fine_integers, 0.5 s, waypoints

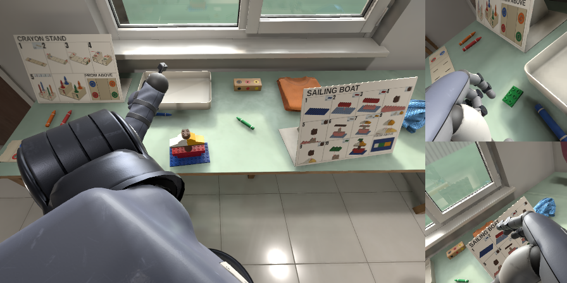R 500 -46 1236, 4 85 -53, 100 -3 3, 96, tips 15 -12 123, 21 106 124, 4 106 125, -13 107 122, -28 104 102. L 282 685 850, 11 13 -98, 61 -79 -4, 43, tips 15 -7 122, 15 -86 121, 6 -44 74, -10 -40 66, -21 -39 59. Base. Head 49 54. Camera 98 55 1455, 38 44 -81, 75 -66 0
50046,-4602,123560,-16219,-16126,-9384,9600,1494,-1203,12306,2112,10563,12425,394,10632,12533,-1255,10667,12163,-2815,10435,10223,28166,68527,84978,-28828,-9717,-2325,4318,1526,-659,12166,1543,-8592,12064,593,-4363,7447,-981,-4022,6571,-2099,-3937,5927,0,0,0,8492,9507

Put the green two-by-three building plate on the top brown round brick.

50045,-4588,123550,-16211,-16126,-9381,9600,1492,-1200,12307,2112,10562,12425,393,10631,12533,-1256,10666,12164,-2816,10434,10224,26588,75252,80582,-26868,-16191,-215,3090,1556,-1736,10618,1556,-7825,10725,594,-4367,7496,-981,-4022,6671,-2099,-3937,6027,-2,10,1,8492,9507
